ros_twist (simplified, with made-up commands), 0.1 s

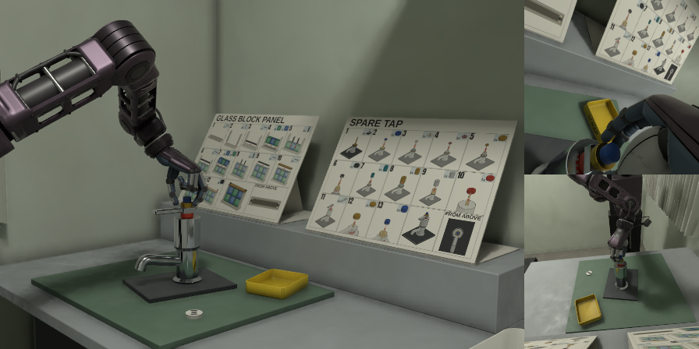R 556 -83 998, 0 0 -100, 76 -65 0, 29, tips 13 18 104, 20 60 106, 5 60 105, -8 33 54, -18 32 49. Camera -186 -1143 1202, 67 74 -11, 74 -67 1

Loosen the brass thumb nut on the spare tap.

twist: {linear: {x: 0.001, y: -0.005, z: -0.001}, angular: {x: 0.00, y: 0.00, z: 0.00}}
gripper: {position: 0.019}
thumb: {thumb_x: 0.000, thumb_y: 0.000, thumb_z: 0.000}
index: {index_x: 0.000, index_y: -0.011, index_z: 0.001}
middle: {middle_x: 0.000, middle_y: -0.010, middle_z: 0.001}
ring: {ring_x: 0.000, ring_y: 0.000, ring_z: 0.000}
little: {little_x: 0.000, little_y: 0.000, little_z: 0.000}
